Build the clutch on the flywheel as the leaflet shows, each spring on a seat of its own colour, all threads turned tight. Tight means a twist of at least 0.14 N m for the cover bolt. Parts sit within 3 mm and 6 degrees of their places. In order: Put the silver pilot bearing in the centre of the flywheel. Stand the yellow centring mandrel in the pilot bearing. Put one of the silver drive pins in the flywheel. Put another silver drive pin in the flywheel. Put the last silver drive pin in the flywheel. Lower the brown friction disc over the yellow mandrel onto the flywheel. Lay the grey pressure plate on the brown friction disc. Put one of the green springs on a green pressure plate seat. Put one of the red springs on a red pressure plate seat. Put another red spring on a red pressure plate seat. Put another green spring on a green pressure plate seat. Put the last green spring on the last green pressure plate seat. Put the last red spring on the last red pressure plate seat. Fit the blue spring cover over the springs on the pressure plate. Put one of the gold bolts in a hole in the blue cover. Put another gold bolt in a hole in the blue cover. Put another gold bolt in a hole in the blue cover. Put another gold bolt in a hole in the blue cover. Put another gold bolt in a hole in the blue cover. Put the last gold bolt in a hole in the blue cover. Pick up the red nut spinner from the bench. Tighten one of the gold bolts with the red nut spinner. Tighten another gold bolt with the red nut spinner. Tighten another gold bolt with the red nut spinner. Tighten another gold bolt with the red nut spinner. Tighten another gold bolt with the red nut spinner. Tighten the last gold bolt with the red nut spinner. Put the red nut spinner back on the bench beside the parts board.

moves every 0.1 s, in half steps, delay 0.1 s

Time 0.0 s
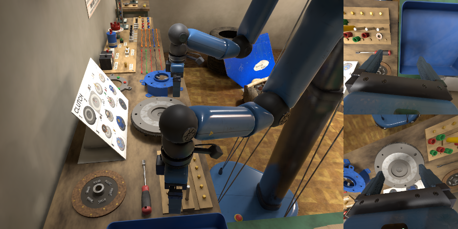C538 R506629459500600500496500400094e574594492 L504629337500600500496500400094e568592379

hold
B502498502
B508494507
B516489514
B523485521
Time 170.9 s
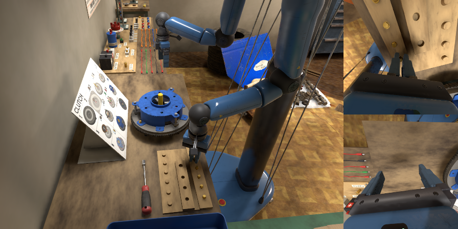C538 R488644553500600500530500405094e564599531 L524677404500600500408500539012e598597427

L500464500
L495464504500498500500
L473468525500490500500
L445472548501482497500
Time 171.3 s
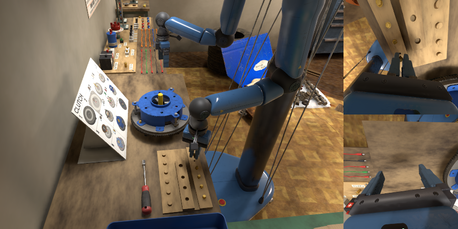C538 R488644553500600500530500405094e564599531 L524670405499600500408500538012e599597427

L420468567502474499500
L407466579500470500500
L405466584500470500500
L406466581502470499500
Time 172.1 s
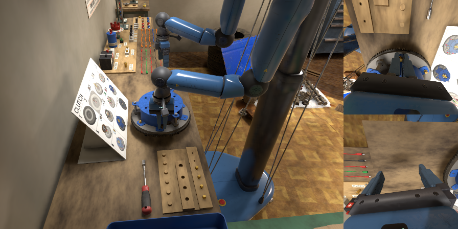C538 R488644553501600500530500405094e564599531 L490658433500600499400500501012e569598424

L498508501
hold
hold
hold
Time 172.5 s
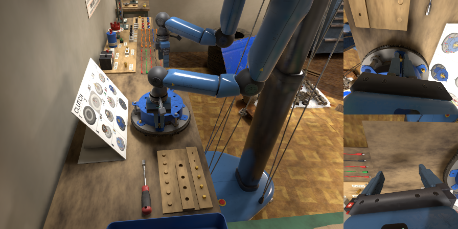C538 R488644553500600500530500405094e564599531 L488659435500600500400500499012e567598424

hold
hold
hold
L502502499
L500506500501500502500
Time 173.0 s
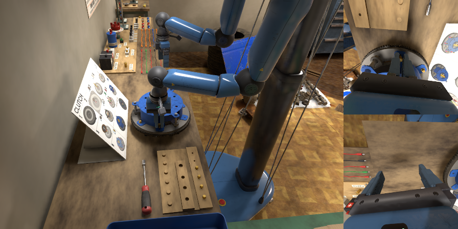C538 R488644553501600500530500405094e564599531 L488659435500600500400500499012e567598424

L500510500
L500510500
L500510500
L498508501
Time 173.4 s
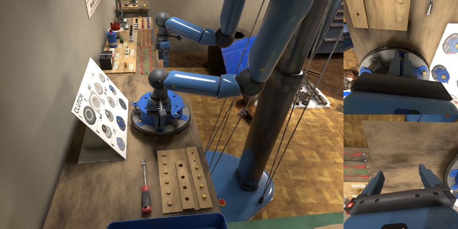C538 R488644553500600500530500405094e564599531 L488661435500600500400500499012e567598424

L499508498
L499510498
L499508498
hold
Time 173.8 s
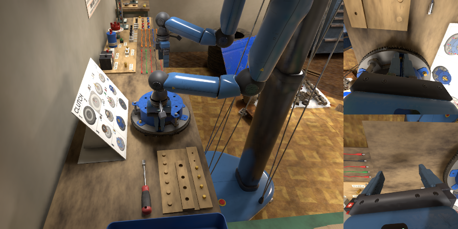C538 R488644553500600500530500405094e564599531 L488663435500600500400500499012e567598424

hold
hold
L499500498500500500510
L499500498500500500506
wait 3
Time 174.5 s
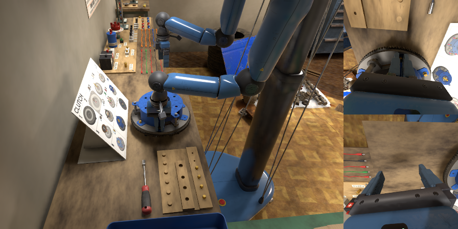C538 R488644553500600500530500405094e564599531 L488663435500600500400500499012e567598424

L500500500
hold
hold
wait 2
L500472500
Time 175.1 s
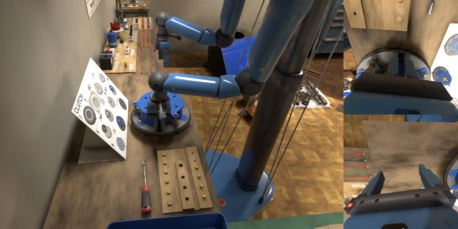C538 R488644553500600500530500405094e564599531 L488664435500600500400500499018e567598424

L500446500
L504432499
L508434493500496500503
L525468474500486500500
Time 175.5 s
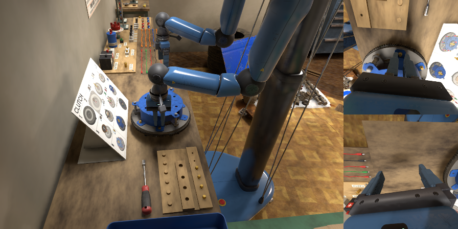C538 R488644553501600500530500405094e564599531 L488656435499600500400499499018e568598424

L544510452499478498500
L563536432499470498500
L573544420500464500500
L579548418500462500500
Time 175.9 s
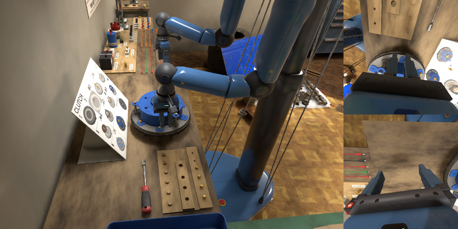C538 R488644553501600500530499405094e564599531 L497653425500600500401500483021e577599422

L579550418500462500500
L577550419500462500500
L574548422497462499500
L563542432497468499500
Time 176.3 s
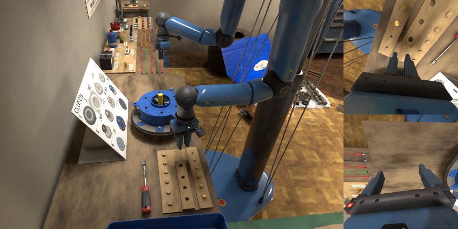C538 R488644553500600500530500405094e564599531 L514664407500600501410500456021e592598425

L548534446500476500500
L529526468498486501500
L510518488
L501510497
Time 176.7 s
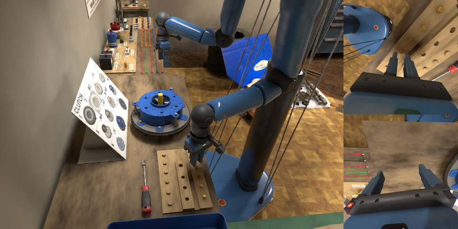C538 R488644553500600500530500405094e564599531 L525672396499600501420500440021e596597429

hold
hold
hold
hold
L500516500
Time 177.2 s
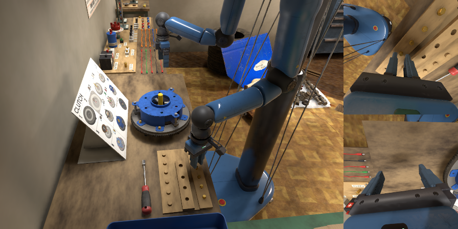C538 R488644553500600500530500405094e564599531 L525673396500600500420500439021e596597429

L498530501502500499479
L500522500
hold
L500500500
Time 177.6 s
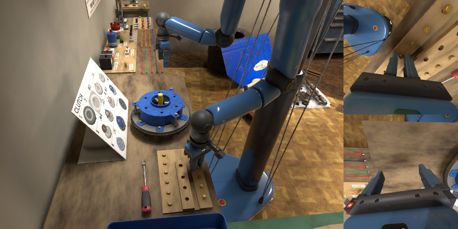C538 R488644553500600500530500405094e564599531 L525677396500600501420500439017e595598428

hold
hold
hold
hold
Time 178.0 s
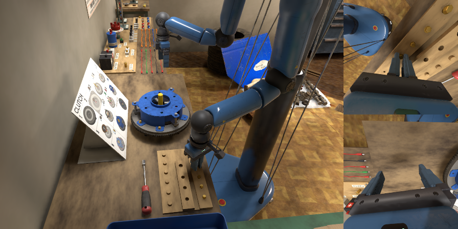C538 R488644553500600500530500405094e564599531 L525677396500600501420500439012e595598428

L500482500
L500464500
L500456500
L498456505
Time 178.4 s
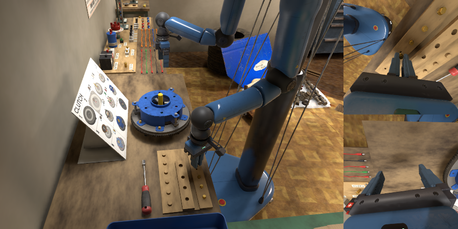C538 R488644553501600500530500405094e564599531 L525672395500600501420500439012e596597429

L482460526500496500500
L463462550500494500500
L447456570500492500500
L438450582502488499500
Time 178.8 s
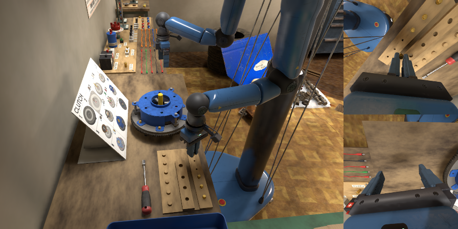C538 R488644553500600500530500405094e564599531 L520663403500600500422500437012e596598427

L434446588502488499500
L433444590502488499500
L433446590502488499500
L432446589502486499500
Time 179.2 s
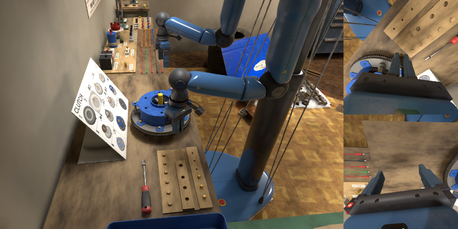C538 R488644553500600500530500405094e564599531 L505651422500600500428500430012e587599422

L432448589502486499500
L431452591503488501500
L430460594501488502500
L431466596500488500500
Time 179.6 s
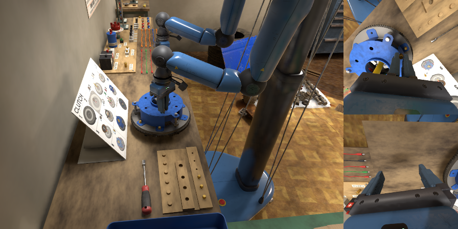C538 R488644553500600500530500405094e564599531 L490640442500600500436500423012e569598424

L429474596502486499500
L429486596503486501500
L431506596501488502500
L431522591501488502500
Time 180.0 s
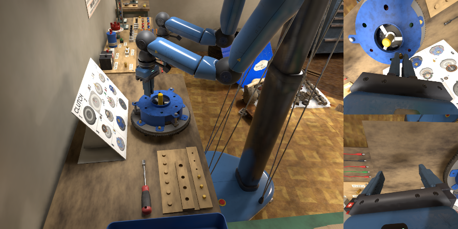C538 R488644553500600500530500405094e564599531 L474636463500600500444500417012e550592434

L440528580503488501500
L452530562503490501500
L473544536
L490556512
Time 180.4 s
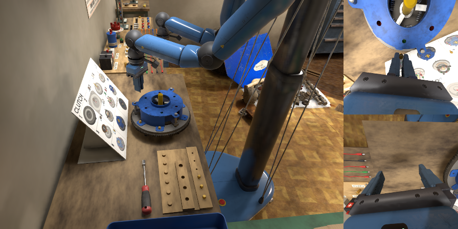C538 R488644553500600500530500405094e564599531 L463642478500600500450501413012e535583444

L498562501
L499560498
L501548497
L502532499
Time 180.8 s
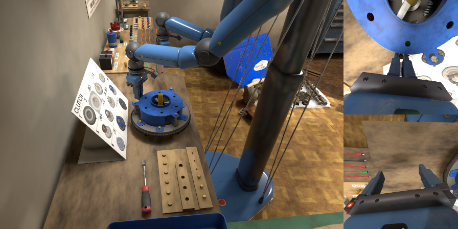C538 R488644553500600500530500405094e564599531 L461656480500600501451501413012e532581446

L500514500
hold
hold
hold
hold
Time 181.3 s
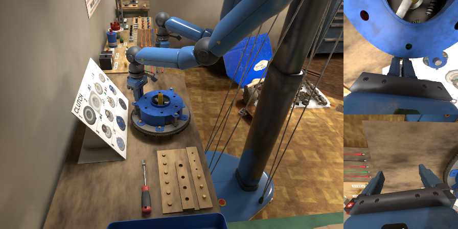C538 R488644553500600500530500405094e564599531 L461659480500600501451501413012e531580446

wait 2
L502502499
L503506501
L503510501
L500510500
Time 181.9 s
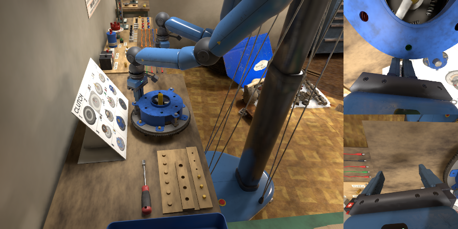C538 R488644553500600500530500405094e564599531 L462659480500600501451501413012e532580446

L500510500
L500508500
L502510499
L500510500
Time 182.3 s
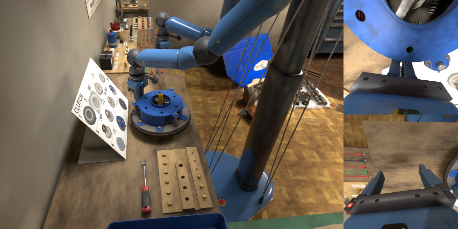C538 R488644553500600500530500405094e564599531 L462662480500600501451501413012e531580446

L500508500
hold
hold
L499500498500500500510
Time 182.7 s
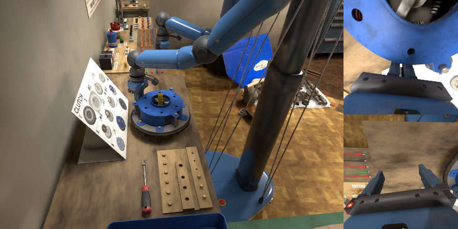C538 R488644553500600500530500405094e564599531 L462663480500600501451501413012e530579447

L499500498500500500506
hold
hold
hold
hold
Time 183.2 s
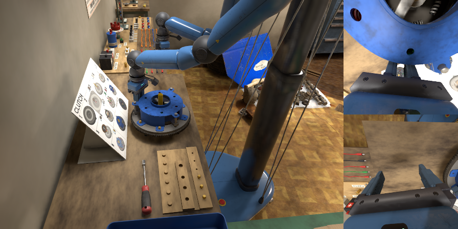C538 R488644553500600500530500405094e564599531 L462664480500600501451501413022e530579447

hold
hold
L502468499
L502438499
L501424497
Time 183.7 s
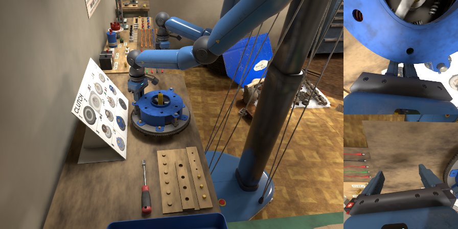C538 R488644553501600500530500405094e564599531 L462661480500600501451501413018e531580446

L505422490500500500503
L513438465499504498500
L525464440497506499500
L535480415500508500500
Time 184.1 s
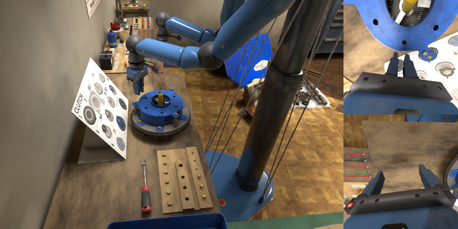C538 R488644553500600500530500405094e564599531 L463645477500600501449501414020e536584443

L545488396500512500500
L551496388499512498500
L553502389499512498500
L557510394497512499500
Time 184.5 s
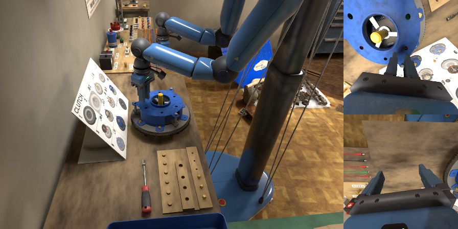C538 R488644553501600500530500405094e564599531 L472642456500600501443501418021e548592432

L560518397497512499500
L561528399498512501500
L562534403500512500500
L566538406499512498500
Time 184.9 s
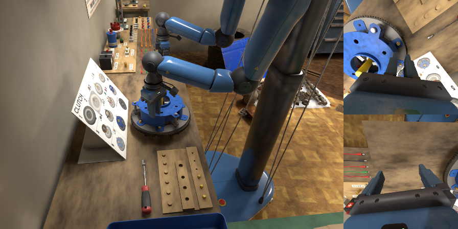C538 R488644553500600500530499405094e564599531 L485646433500600501436500423021e564597424

L567542410497510499500
L568544411498510501500
L570544411498512501500
L571544414498512501500
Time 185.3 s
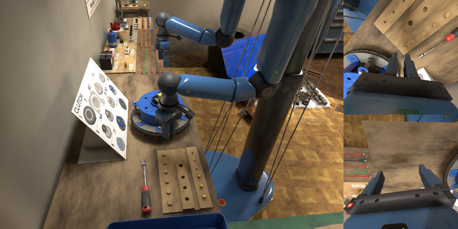C538 R488644553500600500530500405094e564599531 L500655413500600501430501429021e579599422

L574544418498510501500
L577544419497510499500
L576544421497510499500
L565538434498510501500
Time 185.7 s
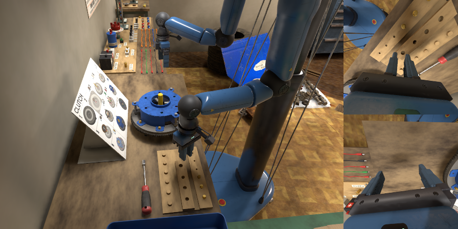C538 R488644553500600500530500405094e564599531 L516664395500600501424500435021e590598426

L552532449500508500500
L530524470
L509518490
L501510497497500499500
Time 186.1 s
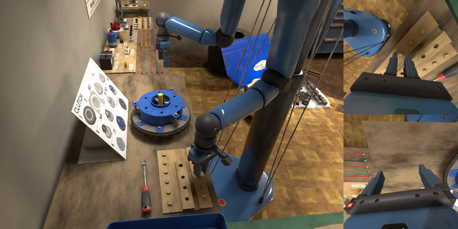C538 R488644553500600500530500405094e564599531 L527671384500600501421500439021e591598429

hold
hold
hold
hold
L498516501
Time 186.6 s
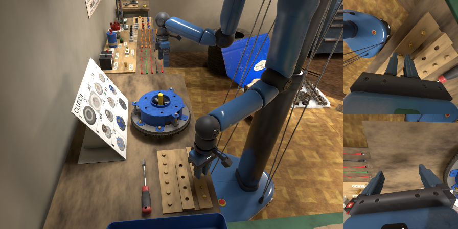C538 R488644553500600500530500405094e564599531 L528673384500600500420500439021e591598429

L498530501500500500479
L497522499
hold
hold
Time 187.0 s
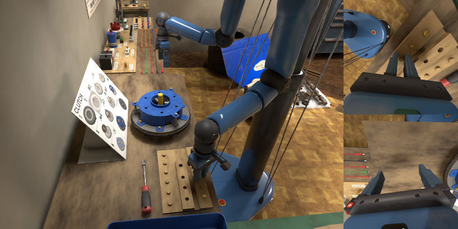C538 R488644553500600500530500405094e564599531 L528677383500600500420500439021e590598428

L503500501
hold
hold
hold
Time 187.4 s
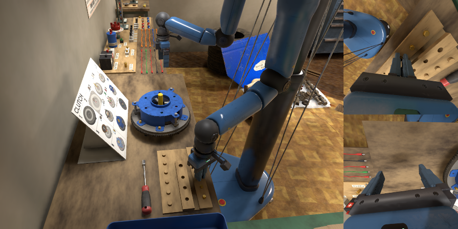C538 R488644553500600500530500405094e564599531 L528677384500600500420500439009e590598429

L500486500
L500470500
L500462500
L500464506500498500500
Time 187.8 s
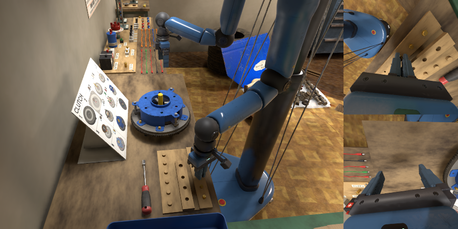C538 R488644553501600500530500405094e564599531 L528675384500600500420500439009e591598429

L494472536500492500500
L490480572500484500500
L487482598500476500500
L485480616501472502500
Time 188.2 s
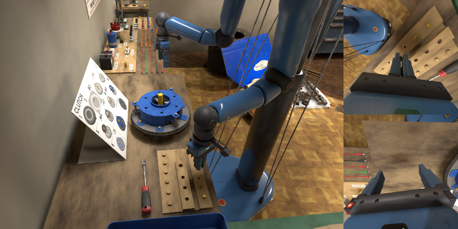C538 R488644553500600500530500405094e564599531 L527668389500600500423500436009e596597430

L483480623503470501500
L484480625502470499500
L481480624502470499500
L481480624503470501500
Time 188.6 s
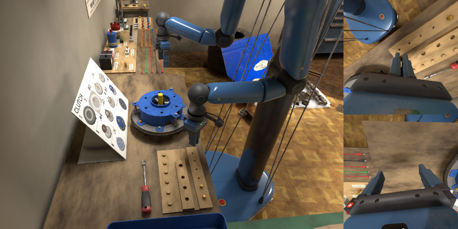C538 R488644553500600500530500405094e564599531 L523663418500600499441499420009e602597423

L479478625503468501500
L481478622504470499500
L485484605504474499500
L490490583502480499500
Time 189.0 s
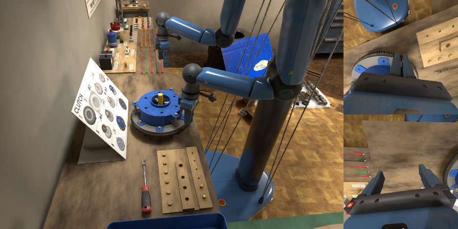C538 R488644553500600500530500405094e564599531 L518658444500600499461499408009e593598418

L494500547502488499500
L495508517
L499508503
hold
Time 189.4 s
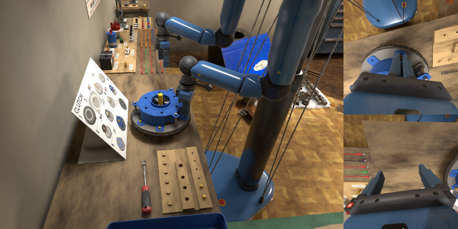C538 R488644553501600500530500405094e564599531 L517658456501600500470500405009e587599419

hold
hold
hold
hold
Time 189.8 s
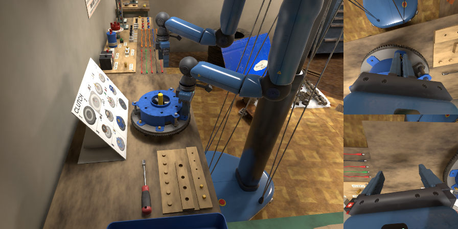C538 R488644553500600500530500405094e564599531 L517659456501600500470500405009e587599419

hold
hold
L499504498501500502500
L497508499
L498510501501500502500
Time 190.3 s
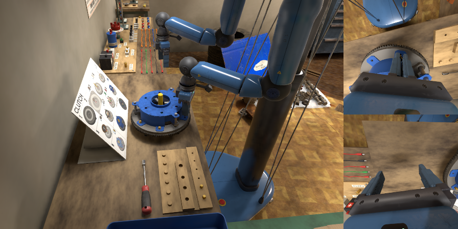C538 R488644553500600500530500405094e564599531 L517659456500600500470500405009e588599419

L500510500
L502510499
L500510500
L500510500
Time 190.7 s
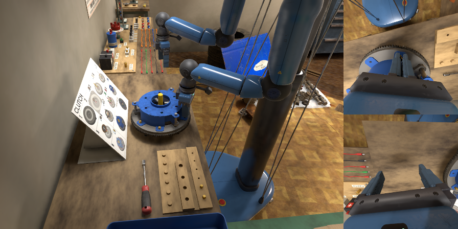C538 R488644553500600500530500405094e564599531 L517661456499600501470500405009e588599419

L500508500
L500504500
hold
L500500500
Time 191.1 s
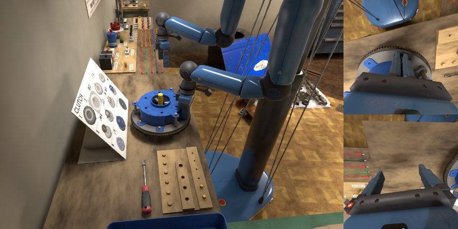C538 R488644553500600500530500405094e564599531 L517663456499600501470500405009e588599419

hold
L500500500500500500510
L500500500500500500509
hold
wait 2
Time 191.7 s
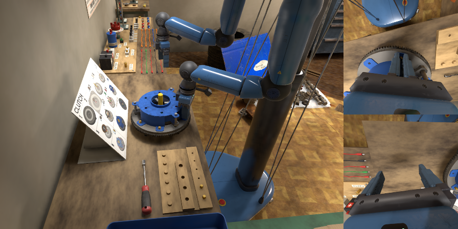C538 R488644553500600500530500405094e564599531 L517663456499600501470500405018e588599419

hold
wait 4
L500474500
L500446500
L501432497
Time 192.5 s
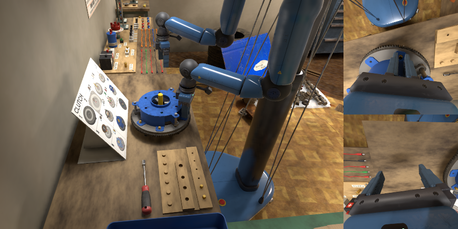C538 R488644553500600500530500405094e564599531 L516659456499600501470500405018e588599419

L502434489500498500503
L507466461500494500500
L509502433499490498500
L513522406499486498500
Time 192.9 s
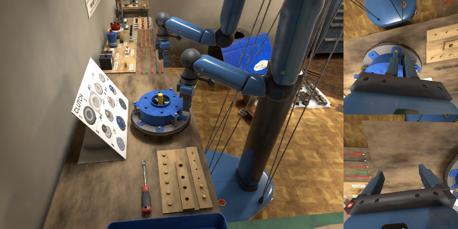C538 R488644553501600500530500405094e564599531 L518649450499600501473501404018e590598418

L517530389498484501500
L520534384498482501500
L517534383498482501500
L517534383498482501500
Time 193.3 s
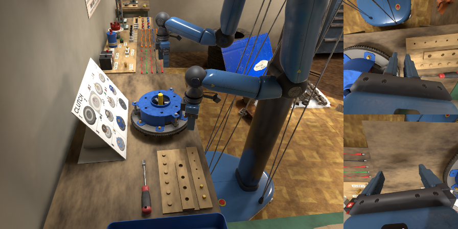C538 R488644553500600500530500405094e564599531 L521655429500600501483501401021e600597420

L517534383498482501500
L516534381497482499500
L516534379497482499500
L516534381498482501500
